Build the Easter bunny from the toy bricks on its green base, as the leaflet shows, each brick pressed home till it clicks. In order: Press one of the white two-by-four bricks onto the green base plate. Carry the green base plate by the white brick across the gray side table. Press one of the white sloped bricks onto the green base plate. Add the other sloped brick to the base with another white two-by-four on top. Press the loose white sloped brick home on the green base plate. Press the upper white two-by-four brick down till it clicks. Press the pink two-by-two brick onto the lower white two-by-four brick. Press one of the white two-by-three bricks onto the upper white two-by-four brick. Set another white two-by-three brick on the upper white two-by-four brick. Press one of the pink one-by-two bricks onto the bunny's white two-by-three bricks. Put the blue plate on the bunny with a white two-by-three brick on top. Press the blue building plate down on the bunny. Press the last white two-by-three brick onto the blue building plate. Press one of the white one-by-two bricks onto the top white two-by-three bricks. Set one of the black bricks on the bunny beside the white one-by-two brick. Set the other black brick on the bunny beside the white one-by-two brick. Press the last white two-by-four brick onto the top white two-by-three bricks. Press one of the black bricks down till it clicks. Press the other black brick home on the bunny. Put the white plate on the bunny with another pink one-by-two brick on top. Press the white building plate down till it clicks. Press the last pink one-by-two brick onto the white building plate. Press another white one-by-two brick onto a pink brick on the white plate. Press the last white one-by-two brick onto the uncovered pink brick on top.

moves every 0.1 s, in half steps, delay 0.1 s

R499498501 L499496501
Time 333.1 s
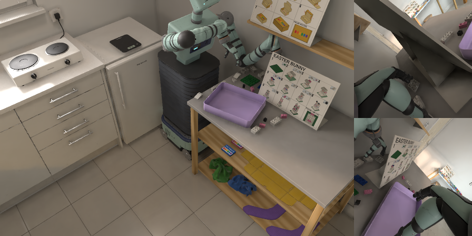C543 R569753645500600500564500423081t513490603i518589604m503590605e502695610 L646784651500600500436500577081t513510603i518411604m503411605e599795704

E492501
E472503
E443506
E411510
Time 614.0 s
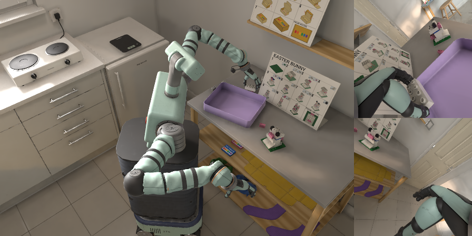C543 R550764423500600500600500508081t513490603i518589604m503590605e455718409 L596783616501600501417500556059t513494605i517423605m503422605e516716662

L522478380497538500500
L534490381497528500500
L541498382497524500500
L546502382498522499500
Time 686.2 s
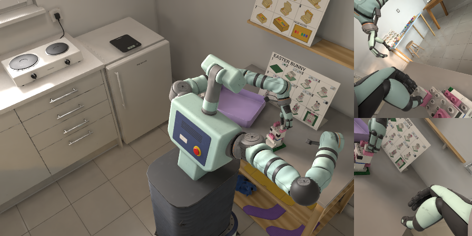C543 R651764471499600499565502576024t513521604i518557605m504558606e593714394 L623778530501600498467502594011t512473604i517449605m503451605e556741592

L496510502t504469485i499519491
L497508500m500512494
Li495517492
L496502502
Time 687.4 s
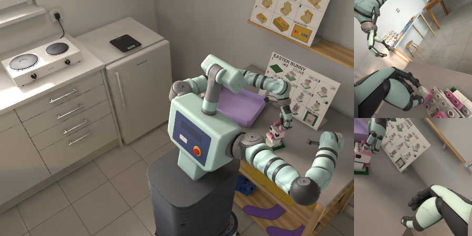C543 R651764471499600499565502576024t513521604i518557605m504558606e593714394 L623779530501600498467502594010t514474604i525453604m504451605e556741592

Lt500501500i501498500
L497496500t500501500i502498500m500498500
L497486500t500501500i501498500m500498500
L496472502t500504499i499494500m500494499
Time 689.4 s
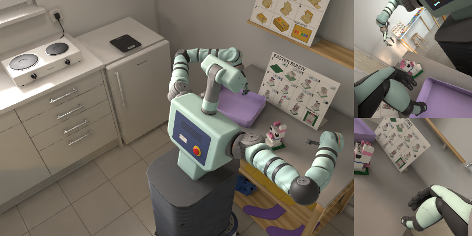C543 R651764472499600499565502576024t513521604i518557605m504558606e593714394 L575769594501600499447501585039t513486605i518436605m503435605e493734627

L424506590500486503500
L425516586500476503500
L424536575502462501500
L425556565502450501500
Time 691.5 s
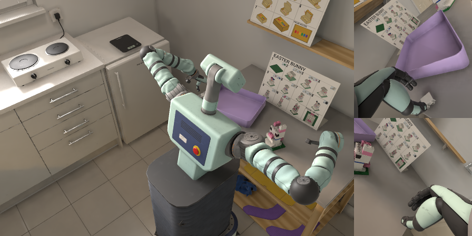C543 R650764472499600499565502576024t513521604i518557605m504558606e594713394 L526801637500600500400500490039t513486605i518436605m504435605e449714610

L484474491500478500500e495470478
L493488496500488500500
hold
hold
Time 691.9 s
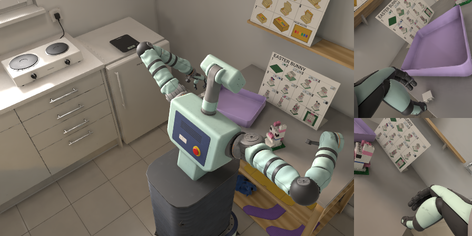C543 R650764471499600499565502576024t513521604i518557605m504558606e594714395 L522795635500600501404500472039t513486605i518436605m504435605e448706604

L498496499
hold
B500499501
B495492510
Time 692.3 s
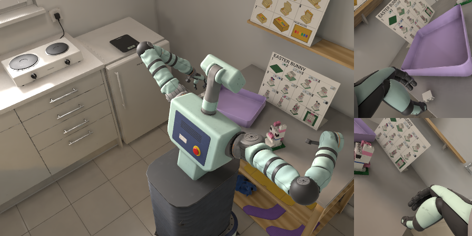C543 R650764472499600499565502576024t513521604i518557605m504558606e594714395 L522795635500600500404500471039t513486605i518436605m504435605e448706604

B488479525
B482466538
B478458547
B478457549
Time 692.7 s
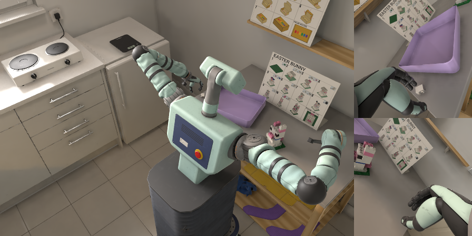C543 R653764473500600498559502580024t513521604i518557605m504558606e602714391 L513796627500600500406500465039t513486605i518436605m504435605e442705589

B480463543
B486474530
B494488514
hold
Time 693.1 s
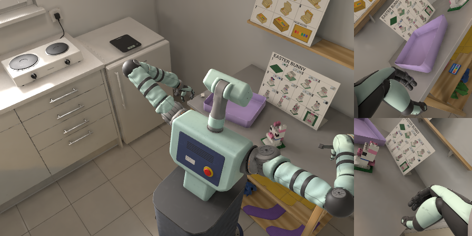C543 R659765471499600499549501587024t513521604i518557605m504558606e618714386 L501794606500600501412500453039t513486605i518436605m504435605e434706563

hold
hold
hold
hold
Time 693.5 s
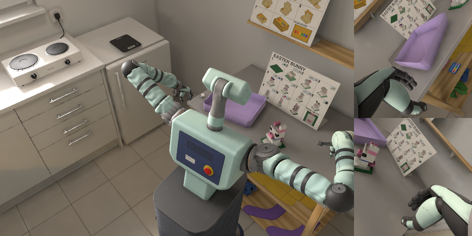C543 R659764474500600498548502588024t513521604i518557605m504558606e619714386 L500796608500600500412500453039t513486605i518436605m504435605e434706562

hold
hold
hold
hold
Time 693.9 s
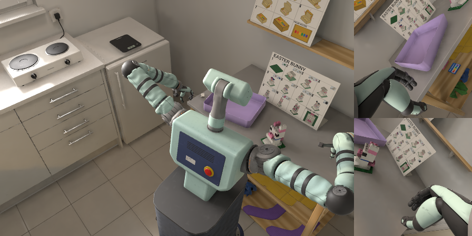C543 R659764472499600499548502588024t513521604i518557605m504558606e619714386 L500795607500600500412500453039t513486605i518436605m504435605e434706562

hold
Lt500502500i499497500m500503499
Lt500509501i498489501m500514491
Lt500517500i496481500m501526475
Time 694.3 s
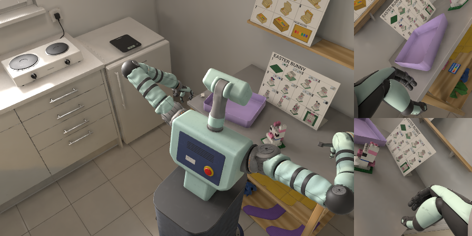C543 R659764473500600498548502588024t513521604i518557605m504558606e619714386 L500795607500600500412500453039t513487605i518435605m504436605e434706562

Lt500520498i496480498m501524467
Lt500516497m501511472
Lt500509498m501503482
hold
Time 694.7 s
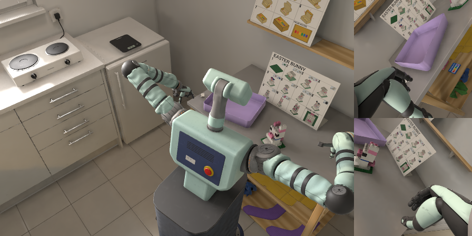C543 R659764473499600498548502588024t513521604i518557605m504558606e619714386 L500795607500600500412500453057t512507604i514413605m505463572e434706562

Lm500501496
hold
L502498503500496500500t500490501i499504501m500500499
L510500513500490500500t500485501i499509501
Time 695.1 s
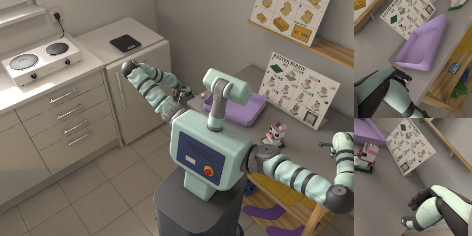C543 R659764473500600498548502588024t513521604i518557605m504558606e619714386 L500795607500600500412500453061t512511603i513411604m505464563e434706562

L520504525500480500500t500484501i500511501
L532506541499468498500t500493500i500512500
L541506552499460498500t500494500i500510500
L544506562495452494500i500505500
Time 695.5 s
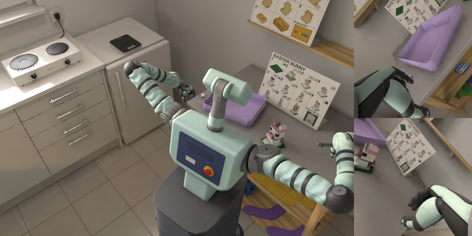C543 R659764473500600498548502588024t513521604i518557605m504558606e619714386 L505797613500600499420500440039t513495604i513424605m505463563e436711567

L544506565489446483500t500497500
L539506556483450472500t500493500i500505500m500500498
L530506545480456462500t500500501i500501500m500500499
L525508539480458455500t500501500m500500501
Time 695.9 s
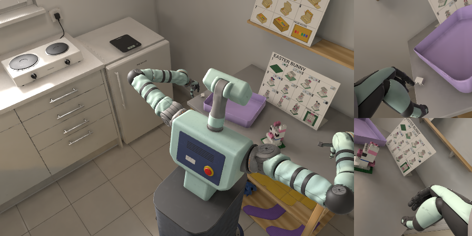C543 R659764473500600498548502588024t513521604i518557605m504558606e619714386 L515799626514599491448500415031t512490604i513430605m505463562e437730575

L523508535483458452500m500500501
L522508534489460450500
L520510532492462451500
L517516525493468459500
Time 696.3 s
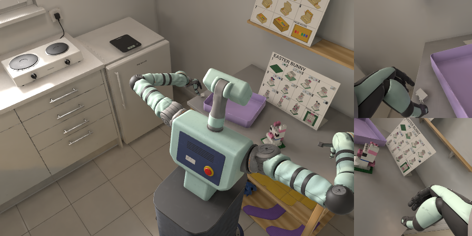C543 R659764473500600498548502588024t513521604i518557605m504558606e619714386 L522801634550586488477500403032t512491604i513430605m505463562e437739576

L514524517498476471500
L507524509501486482500
L501518502
L499508498
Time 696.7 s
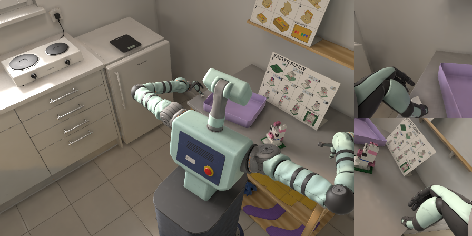C543 R659764473499600498548502588024t513521604i518557605m504558606e619714386 L526805639570571496495500400032t512491604i513430605m505463562e437754575

hold
L500498497
hold
hold
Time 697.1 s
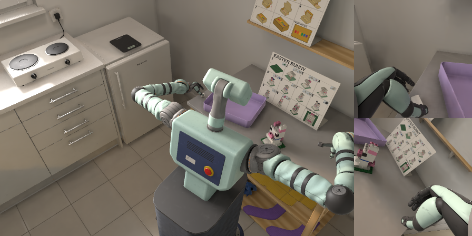C543 R659764473500600498548502588024t513521604i518557605m504558606e619714386 L526807639571571497496500400032t512491604i513430605m505463562e437756574

L499502498
L498508497
L499518496
L499528496
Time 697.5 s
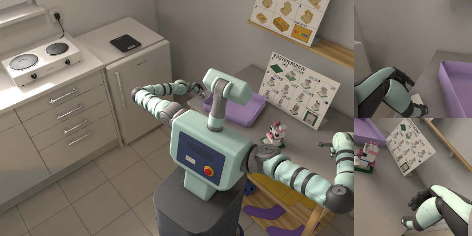C543 R659764473499600498548502588024t513521604i518557605m504558606e619714386 L526808639570571497496500400032t512491604i513430605m505463562e437757574

L499526498
L499516498
L500506497
L499500498
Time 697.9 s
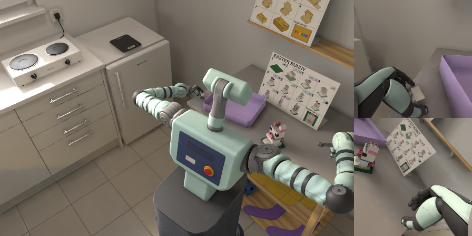C543 R659764473500600498548502588024t513521604i518557605m504558606e619714386 L526814639570571497495500400032t512491604i513430605m505463562e438761573

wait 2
Lt500495500i500504500
Lt500494500i500505500
Li500505500
Lt500496500i500505500
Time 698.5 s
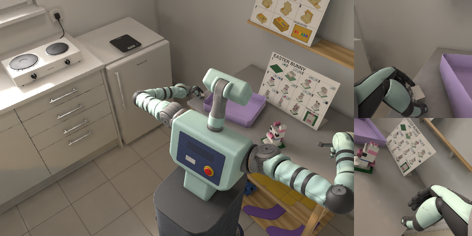C543 R659764473500600498548502588024t513521604i518557605m504558606e619714386 L526814639570571497496500400027t513488604i513433605m505463562e438762573

Lt500496500i500505500
Li500505500
Lt500496500i500505500
Lt500496500i500505500
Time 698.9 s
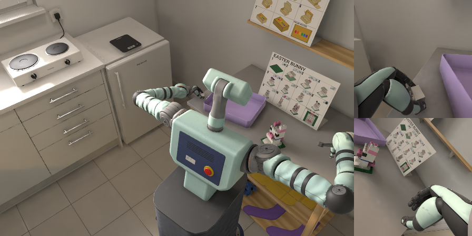C543 R659764473500600498548502588024t513521604i518557605m504558606e619714386 L526814639570571497496500400020t513483604i513439605m505463562e438762573

Lt501500500i500501500
Lt500496499i500505499m500500499
Lt500492498i501509497m500500497
Lt500489498i501511497
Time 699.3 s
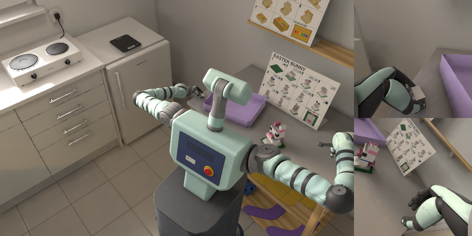C543 R659764473500600498548502588024t513521604i518557605m504558606e619714386 L526814639570571497496500400018t513482604i513441605m505463562e438762573

L499496498m500500497
L499490498t501489498m500500497
L500478497
L502460496501500507500m500500497
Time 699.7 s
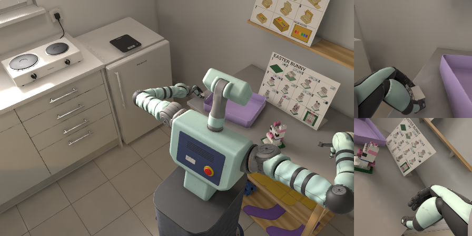C543 R659764473500600498548502588024t513521604i518557605m504558606e619714386 L526813639570571497496500400017t512482604i513442605m505463558e438761573

L503442495501500517500
L508428491501502527500
L513422484500504536500m500500498
L523428471501512537500
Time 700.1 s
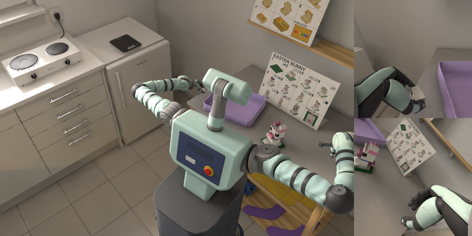C543 R659764473500600498548502588024t513521604i518557605m504558606e619714386 L527801637558581497495500400017t513482604i512442605m505463555e438751576

L533442454503524536500
L545460434505538532500m500499499
L557474420507550528500
L562482413508554527500
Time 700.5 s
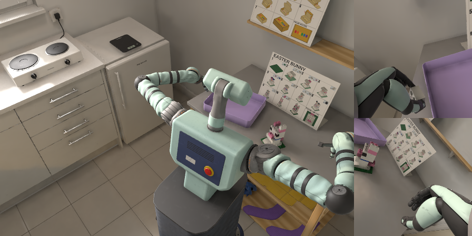C543 R659764473500600498548502588024t513521604i518557605m504558606e619714386 L534790625534594491473501404017t513482604i512442605m505463553e442742580

L562484411510554525500
L562484408512554521500
L562484408513554520500
L562486408518554519500
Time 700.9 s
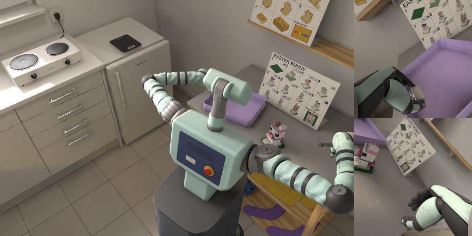C543 R659764473500600498548502588024t513521604i518557605m504558606e619714386 L547787605512599491437500423017t513482604i512442605m505462553e451745585

L562488408520554520500
L561492406525554519500
L558498406532554518500
L558502406535552516500
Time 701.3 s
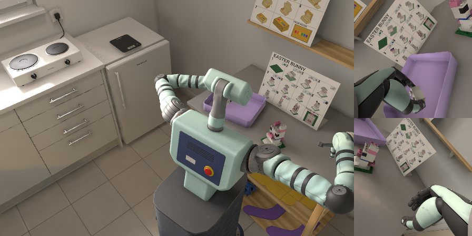C543 R659764473500600498548502588024t513521604i518557605m504558606e619714386 L560786585496600509410500455017t513482604i512442605m505462553e467750591

L557504404538552513500
L556504403542552508500
L555504405542552502500
L553506405543552499500
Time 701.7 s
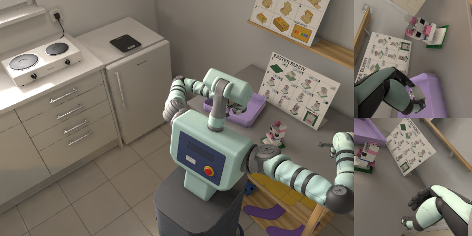C543 R659764473499600498548502588024t513521604i518557605m504558606e619714386 L574787565498591542400500495017t513482604i512442605m505462553e491755593

L549508408540552496500
L542518421533546494500
L533530438527536492500
L519548462516522495500
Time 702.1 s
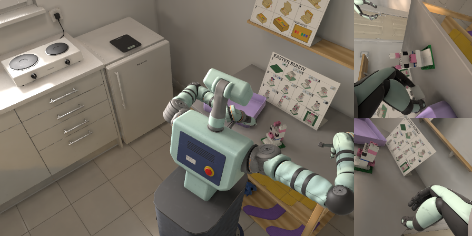C543 R659764472499600498548502588024t513521604i518557605m504558606e619714386 L585791546520575563405499531017t513482604i512442605m505462553e511762587

L506560482508510497500
L499566496
L497564500499502498500e485524494
L497548500
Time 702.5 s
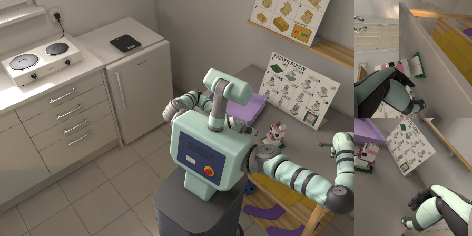C543 R659764473499600498548502588024t513521604i518557605m504558606e619714386 L587804543527570566407499538017t513482604i512442605m505462553e512771583

L497528500
L497512500
hold
hold
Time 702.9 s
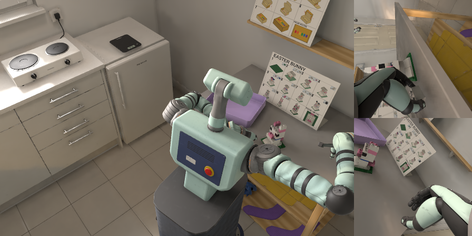C543 R659764472499600499548502588024t513521604i518557605m504558606e619714386 L587810543527570566408500538017t513482604i512442605m505462553e510773582

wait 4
L497496502
Lt500489498i502510498m500500499
hold
hold
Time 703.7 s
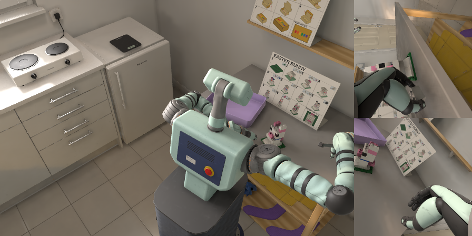C543 R659764473499600499548502588024t513521604i518557605m504558606e619714386 L587810543527571565408500538017t512482604i513442605m505462553e510773583

L499500498
L499506498
L497510500
L496512498
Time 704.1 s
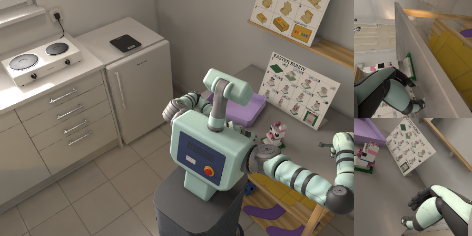C543 R659764473499600499548502588024t513521604i518557605m504558606e619714386 L587811543527571566408500538017t512481604i513442605m505462552e510774582

L497512500
L497508500
L497502500
hold
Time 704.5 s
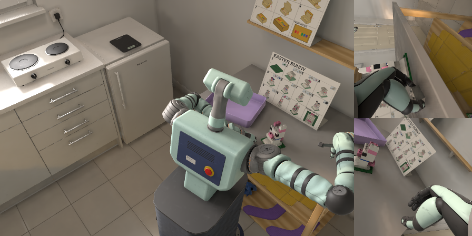C543 R659764473499600499548502588024t513521604i518557605m504558606e619714386 L587814543527570566408500538017t512481604i513442605m505462552e509775582

hold
Lt501495499i501505499
Lt501500500i500501500
Lt500501500i500499500
Lt500501500i500498500
Lt500502500i500498500
Lt500503500i500497500
Lt500508500i500492500m500501504
L497494500t501508500i500491500m500501505
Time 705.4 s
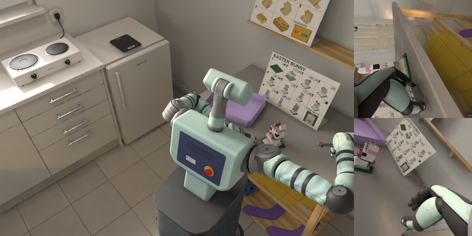C543 R659764473499600499548502588024t513521604i518557605m504558606e619714386 L587814543527571566408500538023t512485604i513438605m505462552e509775582

L497488500m500500506
L497478500m500500505
L499464498m500500505e508482507
L499456498i500499500e511478507
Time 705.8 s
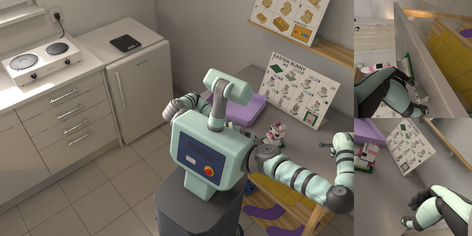C543 R659764473499600499548502588024t513521604i518557605m504558606e619714386 L587811543527571565408500538033t512492604i513430605m505463560e509774582

L497462500e508484507
L498472501e505488503
L498486501
L497494500
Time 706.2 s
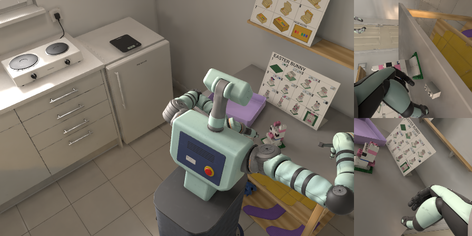C543 R659764473499600499548502588024t513521604i518557605m504558606e619714386 L587804543527571565408500539034t512492604i513430605m505463562e511771583

hold
hold
R494486502500498500500t499497500i500503500m499503500 L489492506492500503500
R486478511500494500500t499493500i500507500m499507500 L477486516481500508500
R465476530500484500500m500506500 L459480529464500513500
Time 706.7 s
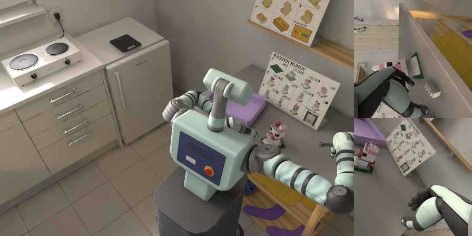C543 R659764473499600499548502588025t513521604i518558605m504559606e619714386 L586804544526572564408499538034t512492604i513429605m505463562e510770584

R444480552502472499500 L447472542449500520500
R425488569502460499500 L437466549440500524500
R413498581500452500500 L431464552439498525500
R409504585501450502500 L428460554445492520500
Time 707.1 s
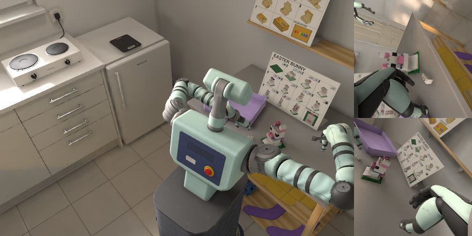C543 R648760484500600499529501596037t512515604i518564605m504564606e625713390 L575799551514593535408499539034t513492604i513429605m505463562e491755593

R407504586501452502500 L425458557453484514500
R407504586503462500500 L416458558468474508500
R407504586503474500500 L409458562485464504500
R406504584501498502500e554496623 L403456561494460502500
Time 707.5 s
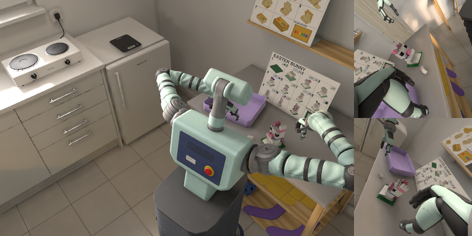C543 R629762503501600499494501600038t512514604i518564605m504564606e640713408 L558791563501600502404501527034t513492604i513429605m505463562e466739592

R406504584501522502500e540486642 L400456561498456501500
R407502586503534500500 L400458561500456503500
R408502587503540500500 L403458561498456501500
R410504586503544500500 L403456561500454500500
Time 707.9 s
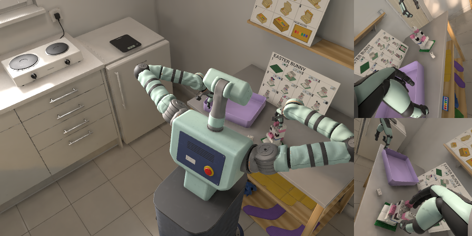C543 R608763523500600498505502600038t512514604i518564605m504564606e649711439 L537782577500600500400500495034t513492604i513429605m505463562e442721577

R412508582504542499500 L403456561501454502500
R428516564504534499500 L403456558500456503500e462452413
R449528545503526500500 L405456557500458500500
R474542525502514499500 L411458555501460502500
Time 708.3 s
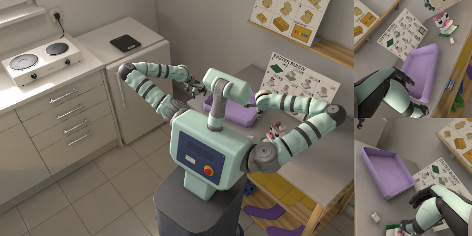C543 R590766541500600499534501594038t512514604i518564605m504564606e641705474 L516773591500600500408500461034t513492604i513429605m505463562e429706556

R493554508502506499500 L422460549500462503500
R502560499 L443470535501472502500
R500560497 L465482520501482502500
R500560497 L482490509
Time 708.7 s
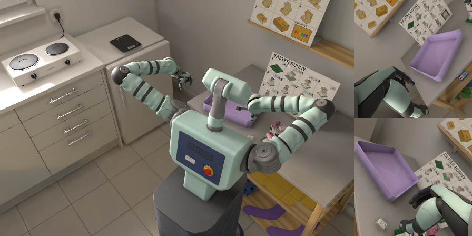C543 R587778544500600499541501591038t512514604i518564605m504564606e637710485 L499765603501600500422501437034t513492604i513429605m505463562e426701543

R500560497
R500560497
R500560497
R500556497
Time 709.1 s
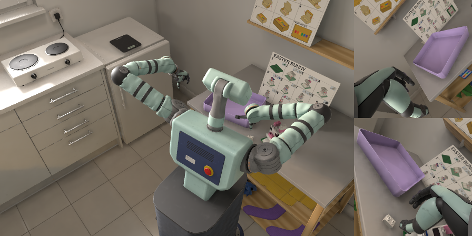C543 R587792545500600499541501591038t512514604i518564605m504564606e638720489 L496764604500600500424500435034t513492604i513429605m505463562e426701542

R500552497
R500538497
R499524496
hold
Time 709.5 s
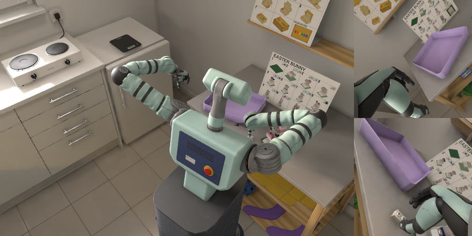C543 R587803544500600499541501591038t512514604i518564605m504564606e638730491 L496764604500600500424500435034t513492604i513429605m505463562e426701542

R500500497
hold
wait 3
L502496496
hold
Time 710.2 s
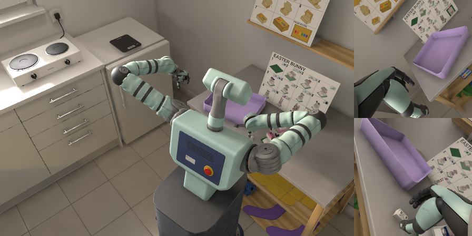C543 R587805544500600499541500591038t512514604i518564605m504564606e638731491 L496764604500600500424500435034t513492604i513429605m505463562e426701542

L502496496
hold
hold
R500504497t501503500i500497500m500497500
R500512497t501505500i500495500m500494500
